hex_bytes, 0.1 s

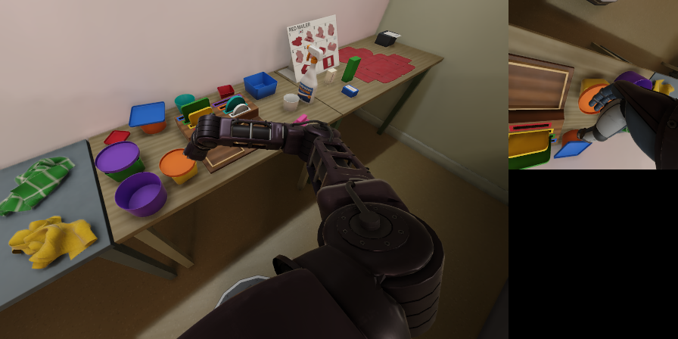R -191 454 447, -36 38 85, -33 80 -50, 43, tips 12 9 105, 18 64 106, 3 64 105, -10 65 103, -23 63 92. Base. Head -36 53. Camera 628, 0 80 60, 100 0 0

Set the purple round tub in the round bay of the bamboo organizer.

78B8587F38098B091BA2480081C8028008008008008008008008008007FE7F0800800800800800800
